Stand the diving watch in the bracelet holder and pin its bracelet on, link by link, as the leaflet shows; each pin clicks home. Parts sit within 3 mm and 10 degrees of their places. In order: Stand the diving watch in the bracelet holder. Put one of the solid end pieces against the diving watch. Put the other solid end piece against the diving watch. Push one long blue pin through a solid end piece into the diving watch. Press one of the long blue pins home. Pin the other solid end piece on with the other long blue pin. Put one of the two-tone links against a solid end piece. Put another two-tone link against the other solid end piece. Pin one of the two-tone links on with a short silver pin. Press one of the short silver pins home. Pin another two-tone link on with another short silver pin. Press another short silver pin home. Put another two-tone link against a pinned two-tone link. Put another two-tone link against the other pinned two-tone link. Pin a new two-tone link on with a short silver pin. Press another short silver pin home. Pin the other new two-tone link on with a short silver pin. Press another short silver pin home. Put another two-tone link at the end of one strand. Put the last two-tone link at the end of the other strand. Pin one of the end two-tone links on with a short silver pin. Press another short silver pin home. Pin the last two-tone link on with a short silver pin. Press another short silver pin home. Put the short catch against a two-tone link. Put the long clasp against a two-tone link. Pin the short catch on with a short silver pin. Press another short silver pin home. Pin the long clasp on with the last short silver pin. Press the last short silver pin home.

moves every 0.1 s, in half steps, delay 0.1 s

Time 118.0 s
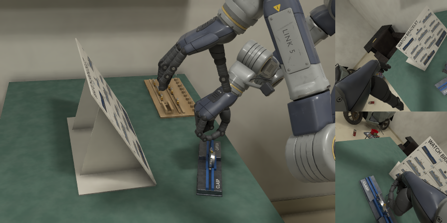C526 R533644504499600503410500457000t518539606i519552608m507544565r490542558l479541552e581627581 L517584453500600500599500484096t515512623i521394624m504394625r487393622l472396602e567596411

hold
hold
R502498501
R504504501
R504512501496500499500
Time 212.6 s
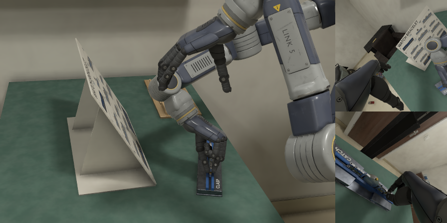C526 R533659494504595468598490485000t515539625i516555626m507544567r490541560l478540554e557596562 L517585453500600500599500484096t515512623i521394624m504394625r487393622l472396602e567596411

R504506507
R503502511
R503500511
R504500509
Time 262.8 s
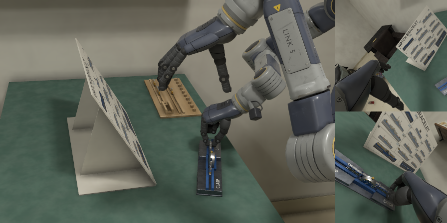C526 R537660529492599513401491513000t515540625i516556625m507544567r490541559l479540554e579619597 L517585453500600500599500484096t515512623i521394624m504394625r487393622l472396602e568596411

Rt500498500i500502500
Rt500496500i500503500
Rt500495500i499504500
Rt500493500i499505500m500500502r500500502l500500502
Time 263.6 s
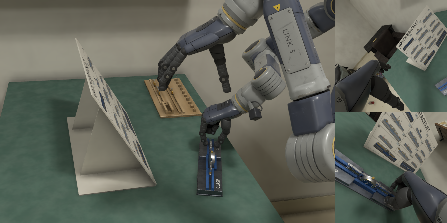C526 R537660529492599513401491513007t515531625i515562626m507544571r490541562l478539556e579619597 L517584453500600500599500484096t515512623i521394624m504394625r487393622l472396602e568596411

Rm499500502r500500502
Rl500500501
Rm500500501r500500502l500500501
Rr500499501
Rr500499501
hold
R501500502
R501500504
hold
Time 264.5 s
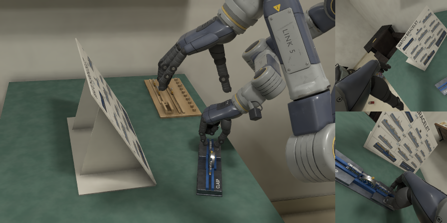C526 R537660529492599513401491513007t515531625i515562626m506543574r490540566l479539559e579619597 L517584453500600500599500484096t515512623i521394624m504394625r487393622l472396602e568596411

hold
hold
R504488501
R503476503
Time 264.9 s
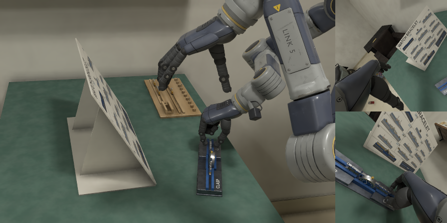C526 R537659530492599513401491513007t515531625i515562626m506543574r490540566l479539559e579619597 L517585453500600500599500484096t515512623i521394624m504394625r487393622l472396602e568596411

R498462514
R492456531502498499500
R486462560505494497500e505472551
R479474586507490498500e523468577
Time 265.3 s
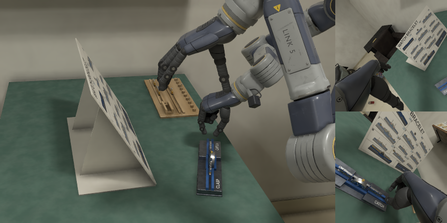C526 R535652534493599514401491511007t515531625i515562626m506543574r490540566l479539559e578617600 L517585453500600500599500484096t515512623i521394624m504394625r487393622l472396602e568596411

R476486599507490496500e539468585
R473494602507490496500e547468581
R472498604507490496500e552464576
R472500604507490498500e556462569
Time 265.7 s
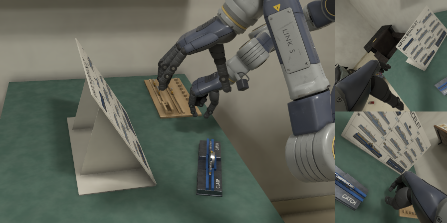C526 R529649556494598519400494503007t515531625i515562626m506543574r490540566l479539559e586610617 L517585453500600500599500484096t515512623i521394624m504394625r487393622l472396602e568596411

R474500605509490498500e554462560
R474500605509490498500e552462553
R472498604509490498500e548460546
R473498602509490498500e544458538
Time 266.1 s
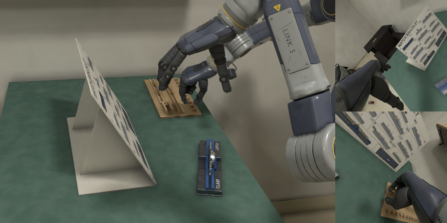C526 R523650579495597525400496495007t515531625i515562626m506543574r490540566l479539559e598602630 L517584453500600500599500484096t515512623i521394624m504394625r487393622l472396602e568596411

R473498602507490498500e539460531
R472500604507490498500e535462526
R472498604508490500500e527462522
R475500603508490500500e522464518
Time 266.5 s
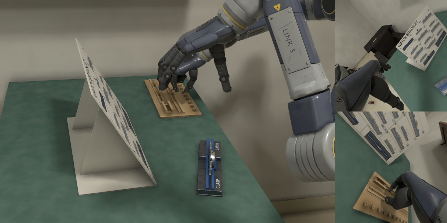C526 R516650602494595530401498487007t515531625i515562626m506543574r490540566l479539559e607593638 L517584453500600500599500484096t515512623i521394624m504394625r487393622l472396602e568596411

R476500599508490500500e513466514
R476502591508490500500e506470510
R481510572506492500500e501482504
R489516551504496499500e498492501
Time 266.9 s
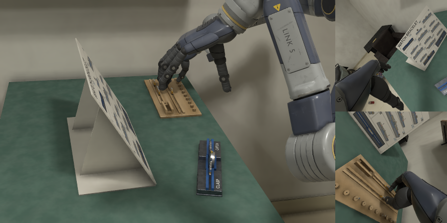C526 R510651624492593536402500479007t515531625i515562626m506543574r490540566l479539559e610584641 L517584453500600500599500484096t515512623i521394624m504394625r487393622l472396602e568596411

R495518526
R500518506
R502512499
hold
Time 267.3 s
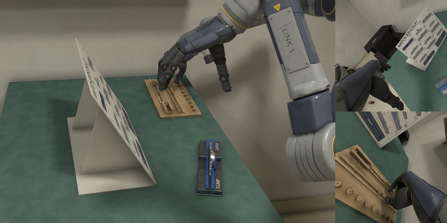C526 R509654628492593537402500479007t515531625i515562626m506543574r490540566l479539559e610585641 L517584453500600500599500484096t515512623i521394624m504394625r487393622l472396602e568596411

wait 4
R501498498
hold
hold
R502498499
hold
R502500499
R502508501
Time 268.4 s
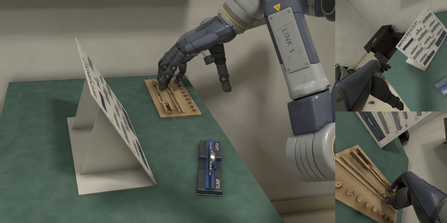C526 R509654627492593537402500479007t515531625i515562626m506543574r490540566l479539559e610586641 L517584453500600500599500484096t515512623i521394624m504394625r487393622l472396602e568596411

R502516501499498502500
R502522499
R504524499
R504522499
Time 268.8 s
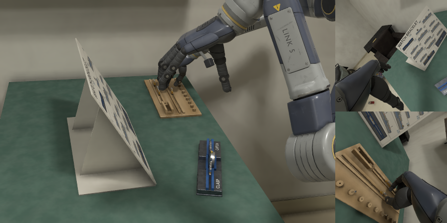C526 R509658627491593536403500478007t515531625i515562626m506543574r490540566l479539559e610588640 L517584453500600500599500484096t515512623i521394624m504394625r487393622l472396602e568596411

R502516501
R502508501
hold
hold
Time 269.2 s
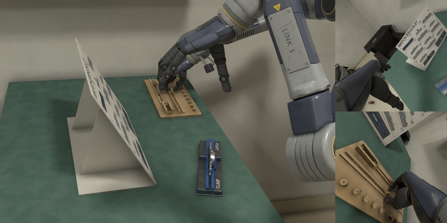C526 R509662627491593536402500478007t515531625i515562626m506543574r490540566l479539559e610590640 L517584453500600500599500484096t515512623i521394624m504394625r487393622l472396602e568596411

Rt500507500i501495500
hold
Ri501494500
Rt500506500i500494500
Rt500506500i500495500
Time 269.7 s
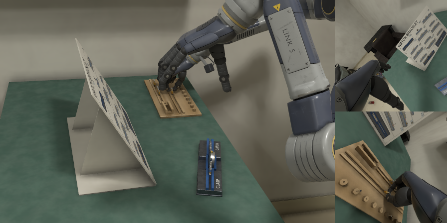C526 R509662627491593536402500478000t515537625i516558626m506543574r490540566l479539559e610590640 L517584453500600500599500484096t515512623i521394624m504394625r487393622l472396602e568596411

Rt500504499i501495499
Rt500506498i501494498m500500499r500500499
Rt501507497i501493497m500500497r500500497l501501498
hold
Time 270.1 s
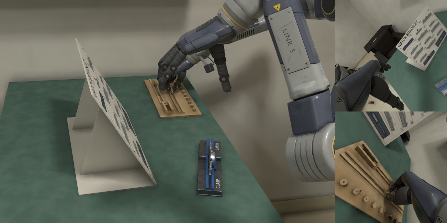C526 R509661627491593536403500478000t515539625i516555626m506543574r490540566l479539559e610590640 L517584453500600500599500484096t515512623i521394624m504394625r487393622l472396602e568596411

Rm500500497r500500497l501500497
Rm500500497r500500497l500500498
hold
Rm500500497r500501498l500501498
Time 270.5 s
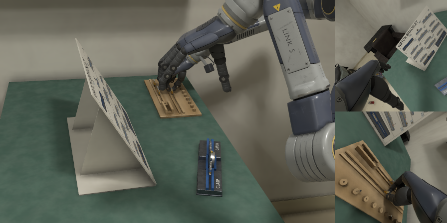C526 R509662627491593536402500478000t515539625i516555626m506544570r490540562l479539556e610590640 L517584453500600500599500484096t515512623i521394624m504394625r487393622l472396602e568596411

R502494499
R502484499
R501464496500498500500m500500498r500501499l500501499
R502444492500494500500e497460510
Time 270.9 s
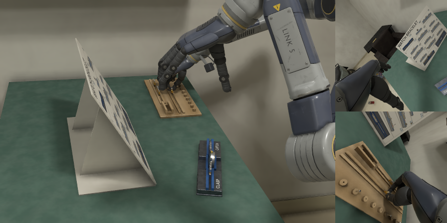C526 R510659627491593536403500478000t515539625i516555626m506544568r490541560l479540554e610588640 L517584453500600500599500484096t515512623i521394624m504394625r487393622l472396602e568596411

R506438477500486500500e501448513
R512448456500474500500
R516466432500460500500
R519484412500448500500
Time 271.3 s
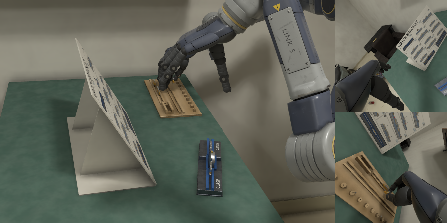C526 R510649622487593535406500467000t515539625i516555626m506544566r490542559l478541554e611580642 L517584453500600500599500484096t515512623i521394624m504394625r487393622l472396602e568596411

R522496400500440500500
R522500394500436500500
R522498394500436500500
R522500394500436500500
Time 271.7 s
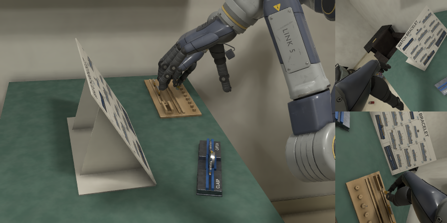C526 R514647601474593527428500430000t515539625i516555626m506544566r490542559l478541554e610574643 L517584453500600500599500484096t515512623i521394624m504394625r487393622l472396602e568596411

R522500394498436499500e468520489
R522498394498436499500e461532483
R520498394500436500500e454542477
R520500394500434500500e446542471
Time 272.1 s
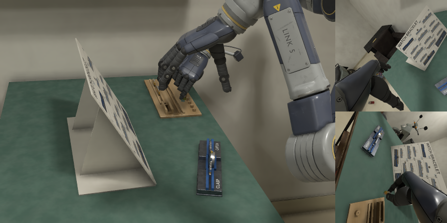C526 R518647578464593512468500405000t515539625i516555626m506544566r490542559l478541554e603577641 L517584453500600500599500484096t515512623i521394624m504394625r487393622l472396602e567596411

R520500396498434499500e437534465
R519498397498436499500
R519500397500436500500
R520500396500436500500e419520437
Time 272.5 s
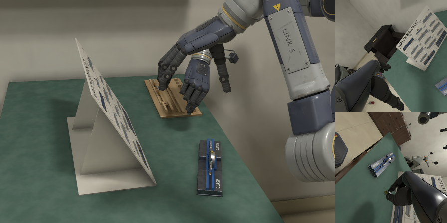C526 R522647554463593493517499401000t515539625i516555626m506544566r490542559l478541554e590585633 L517584453500600500599500484096t515512623i521394624m504394625r487393622l472396602e568596411

R520500396500436500500e414510425
R518498395500438500500e417506416
R518498395500438500500e420506404
R517498397500436500500e425502391
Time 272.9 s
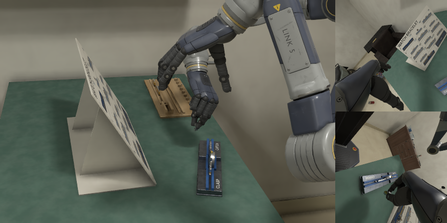C526 R526647530471593477561500421000t515539625i516555626m506544566r490542559l478541554e572588618 L517584453500600500599500484096t515512623i521394624m504394625r487393622l472396602e568596411

R515498396500436500500e433498379
R516500394500438500500e441492364
R517502399499440502500e455492358
R516504407499444502500e472494356
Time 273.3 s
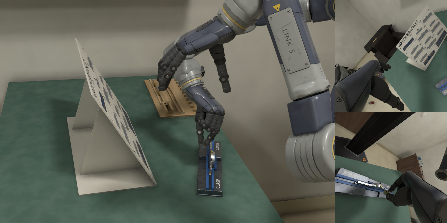C526 R530647504487593465593499463000t515539625i516555626m506544566r490542559l478541554e555587584 L517585453500600500599500484096t515512623i521394624m504394625r487393622l472396602e568596411

R515516429500456500500e489498377
R509532457499474502500e500508415
R505538481499488502500e505512450
R503532497
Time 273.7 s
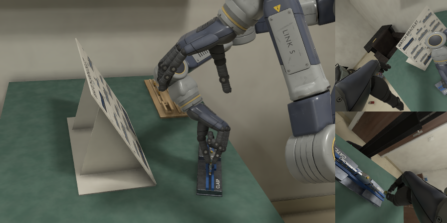C526 R533651490497593463599499490000t515539625i516555626m506544566r490542559l478541554e554587566 L517585453500600500599500484096t515512623i521394624m504394625r487393622l472396602e568596411

R501520502
hold
hold
hold
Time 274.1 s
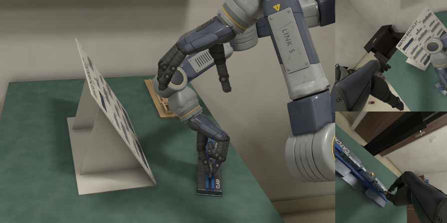C526 R533656490497593463600499492000t515539625i516555626m506544566r490542559l478541554e555589563 L517584453500600500599500484096t515512623i521394624m504394625r487393622l472396602e568595411

hold
hold
hold
R503498503
hold
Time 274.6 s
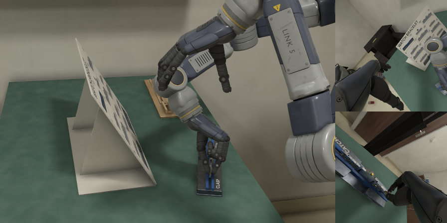C526 R533656490497593463600500491000t515539625i516555626m506544566r490542559l478541554e555589563 L517585453500600500599500484096t515512623i521394624m504394625r487393622l472396602e568596411

hold
hold
R501500504501500498500
R501502504502502494500
R503504505502502492500
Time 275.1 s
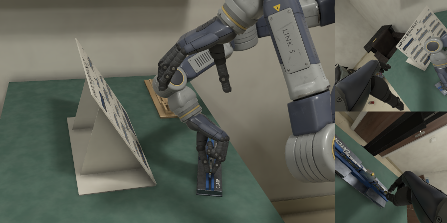C526 R533656490499593463600498491000t515539625i516555626m506544566r490542559l478541554e555589562 L517584453500600500599500484096t515512623i521394624m504394625r487393622l472396602e568596411

R503506505502504492500
R503506505502504494500t501506498i501495498m500500501
R501506504502502494500
R501512504
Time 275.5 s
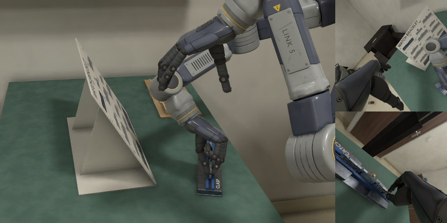C526 R533657491502594465599493489000t515539625i516555625m506544567r490542559l478541554e555590561 L517585453500600500599500484096t515512623i521394624m504394625r487393622l472396602e568596411

R503516503
R505510505
R504502509
R503500511
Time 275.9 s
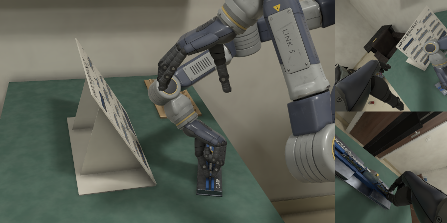C526 R533660492503594465599492489000t515540624i516555625m506544567r490542559l478541554e556592559 L517585453500600500599500484096t515512623i521394624m504394625r487393622l472396602e568596411

R503500511
hold
Rt501504499i501496499
Rt500501500i500499500
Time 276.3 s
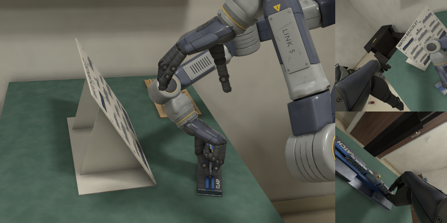C526 R533660493503594465599492489000t515540624i516556626m506544567r490542559l478541554e556592561 L517585453500600500599500484096t515512623i521394624m504394625r487393622l472396602e568596411

Rt500499500i500501500
Rt500498500i499502500
Rt500497500i499503500
Rt500496500i499504500
Rt500494500i499505500m500500502r500500502l500500502
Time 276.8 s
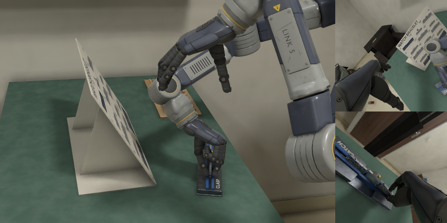C526 R533660493503594465599492489000t514536625i516559626m506544567r490542559l478541554e556592561 L517585453500600500599500484096t515512623i521394624m504394625r487393622l472396602e568596411

Rm500500505
Ri500502500m500500505l501498503
Rm500499504r500500502l501498503
Rm500500502
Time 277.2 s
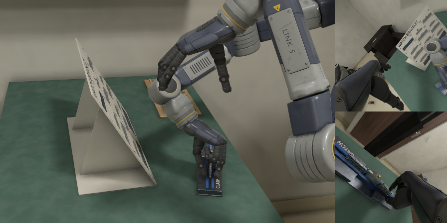C526 R533660493503594465599492489006t514532625i515562626m506544572r490542562l479539557e556592561 L517584453500600500599500484096t515512623i521394624m504394625r487393622l472396602e568596411

Rm500500502r500500502l500500502
Rr500500502l500500502
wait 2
R503488503r500499501
R503476503
R503460503r500499501
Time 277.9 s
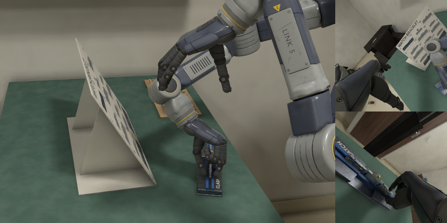C526 R533659493503594465599492489006t514532625i516562626m506544574r490541565l479539560e555591562 L517585453500600500599500484096t515512623i521394624m504394625r487393622l472396602e568596411

R504452501
R502458501
R502470501e497482505
hold
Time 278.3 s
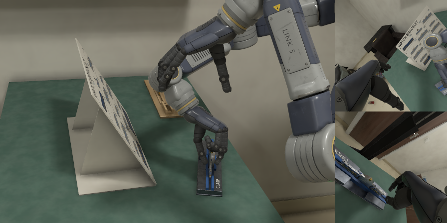C526 R533651493503594465599492488006t514532625i516562626m506544574r490540566l479539560e554588564 L517584453500600500599500484096t515512623i521394624m504394625r487393622l472396602e568596411

R501494502
hold
hold
hold
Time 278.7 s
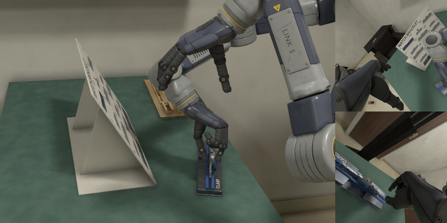C526 R533649493503594465599492489006t514532625i516562626m506544574r490540566l479539560e554587565 L517585453500600500599500484096t515512623i521394624m504394625r487393622l472396602e568596411

Rt500495501i499507501
Rt500482502i498521502
Rt500467501i499534500
Rt501463498i500535497
Rt501472496i501524496
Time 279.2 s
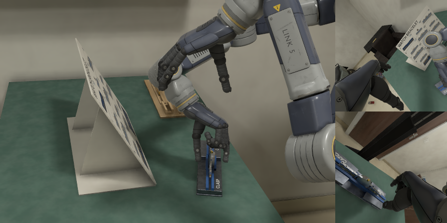C526 R533649493503594465599492489042t514509627i514589627m506544574r490540566l479539560e554587565 L517585453500600500599500484096t515512623i521394624m504394625r487393622l472396602e568596411

hold
hold
hold
R503500513502506501500t500509501i500496501
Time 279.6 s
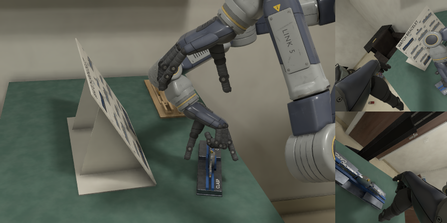C526 R533649493503594465599492489071t515488623i515606624m506544574r490540566l479539560e554587565 L517584453500600500599500484096t515512623i521394624m504394625r487393622l472396602e568596411

R501500527502512501500t500516501i500489502
R500500548502522501500t500516498i500489502
R501500565504530499500t500513492i500486496e507504589
R501500575506532500500t500513483i500489492e514502595
